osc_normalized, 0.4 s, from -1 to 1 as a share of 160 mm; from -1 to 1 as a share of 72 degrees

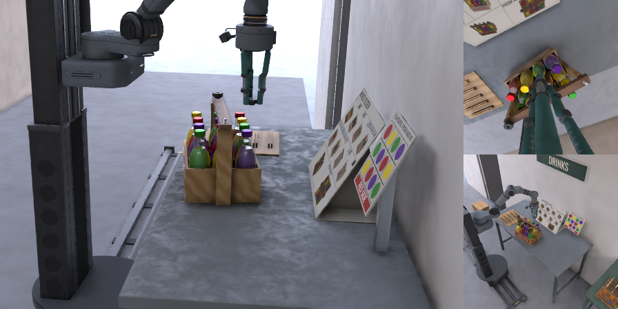R 563 -288 262, 0 0 -100, 36 -93 0, 29. Base. Camera 681 -1989 660, -9 95 -31, 99 11 3

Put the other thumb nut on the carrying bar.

[-0.117, -0.225, 0.151, -0.001, -0.003, 0.315, 1.00, 0.000, 0.000, 0.000]
